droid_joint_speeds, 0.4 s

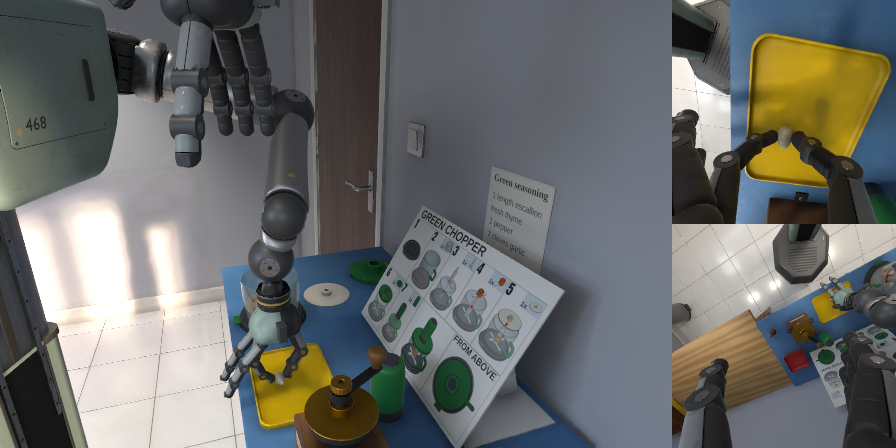R joints 154 34 -128 116 -72 46 72, 442 -202 1379, 0 0 -100, 0 100 0, 126, tips 0 -75 145, 23 74 147, 0 74 147, -23 74 147. L joints 75 16 -115 97 -62 -18 18, 410 51 897, 0 -1 -100, 88 47 0, 14, tips 0 17 145, 23 -95 135, 0 -14 147, -23 -94 135. Torso joints 927. Base. Camera 584 -583 1436, -9 93 -35, 100 10 -1

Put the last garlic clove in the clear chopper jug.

[0.00, 0.00, 0.00, 0.00, 0.00, 0.00, 0.00, 0.00, 0.000, 0.000, 0.000, 0.000, 0.000, 0.000, 0.000, 0.000, 0.000, 0.000, 0.000, 0.000, 0.17, 0.34, 0.04, 0.65, -0.19, -0.10, 0.30, 1.00, 0.000, 0.000, 0.000, 0.000, -0.004, -0.002, 0.000, 0.000, 0.000, 0.000, -0.007, -0.001, 0.000, 0.000, 0.000, 0.000]
